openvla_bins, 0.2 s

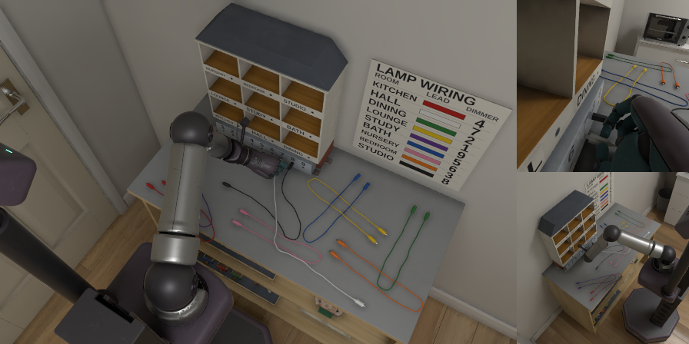R 73 -22 1550, 47 17 87, 80 34 -50, 0, tips 17 35 106, 20 57 108, 7 45 62, -10 43 56, -22 42 51. Base. Camera 1327, -5 -52 -85

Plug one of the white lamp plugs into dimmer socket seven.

127 129 127 128 128 128 0 128 128 128 128 128 128 128 128 128 128 128 128 128 128 128 128 128 128
